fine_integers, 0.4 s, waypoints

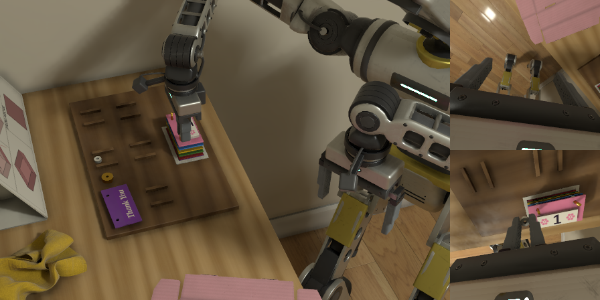R 306 -411 102, 0 0 -100, -53 -85 0, 15. L 401 49 268, 0 0 -100, 0 -100 0, 110. Base. Camera 1176 400 1159, -57 -46 -68, -63 77 1
30583,-41061,10176,-30166,8659,14,1540,40067,4921,26822,31412,26,5,11000,0,0,0

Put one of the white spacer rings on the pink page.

30183,-41711,10073,-30209,8602,-17,1192,40061,4926,26827,31412,25,10,11000,-7,-1,1
